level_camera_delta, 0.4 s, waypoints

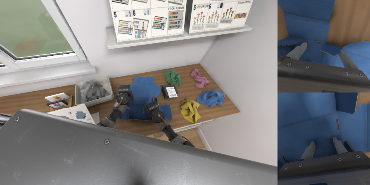R 93 791 287, 1 98 18, 100 0 -6, 60. L -75 738 365, 11 99 4, 10 -5 99, 109. Base. Head 12 58. Camera 808, 0 85 53, 100 0 0

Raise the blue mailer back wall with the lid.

R501511500500500500501 L497485446490501501499 B500500500 E501499
